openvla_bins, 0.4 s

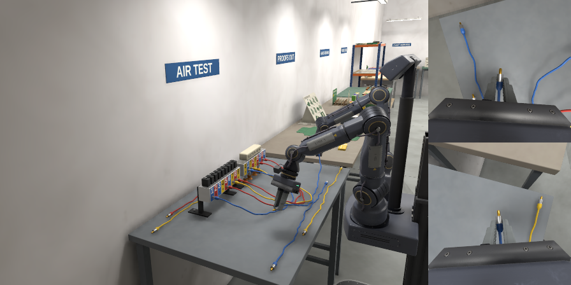R 625 69 1974, 11 76 64, 98 1 -18, 13. L 261 259 1342, -31 95 1, -59 -20 78, 13. Base. Camera 746, -4 -96 -27

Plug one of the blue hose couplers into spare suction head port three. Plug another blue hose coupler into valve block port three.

79 114 113 127 74 114 1 102 104 147 130 180 143 1 128 128 128
